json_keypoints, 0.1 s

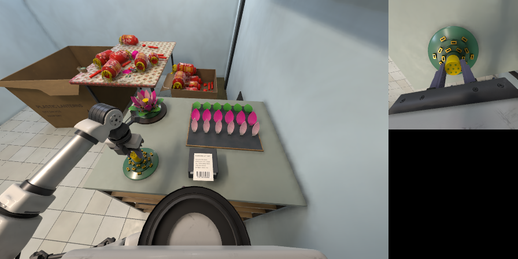R 514 248 84, 0 -1 -100, -9 -100 1, 34. Base. Head 0 50. Camera 247 0 568, 64 0 -77, 0 -100 0
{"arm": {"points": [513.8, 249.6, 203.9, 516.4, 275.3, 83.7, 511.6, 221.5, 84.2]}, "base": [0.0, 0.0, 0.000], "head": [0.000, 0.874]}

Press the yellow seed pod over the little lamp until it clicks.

{"arm": {"points": [513.8, 248.0, 203.5, 515.0, 257.0, 83.4, 513.1, 236.6, 83.6]}, "base": [0.0, 0.1, 0.000]}
